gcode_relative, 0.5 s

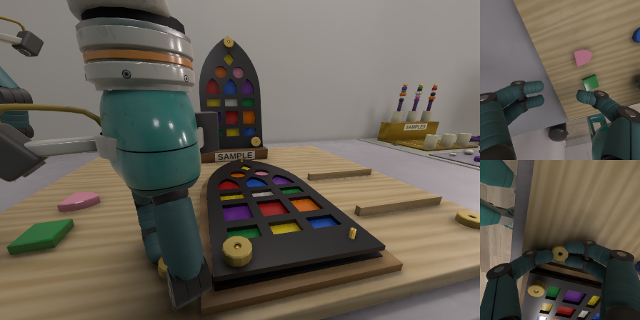R 314 71 839, 0 0 -100, 82 58 0, 15, tips 0 -18 129, 12 15 130, -12 14 130. L 377 299 933, -1 1 -100, -14 -99 0, 44, tips 0 31 129, 12 -30 130, -12 -30 131. Base. Camera 192 5 980, 95 5 -31, 6 -100 0

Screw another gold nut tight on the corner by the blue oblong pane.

T1 G91 G1 X0.0 Y-1.6 Z26.1 A0.0 B0.0 C0.3 S0.0
T1 M100 (thumb) 0.0 1.0 0.2
T1 M100 (index) 0.0 -2.6 0.4
T1 M100 (middle) 0.0 -1.1 0.1
T2 G91 G1 X0.0 Y0.0 Z0.0 A0.0 B0.0 C0.0 S44.4
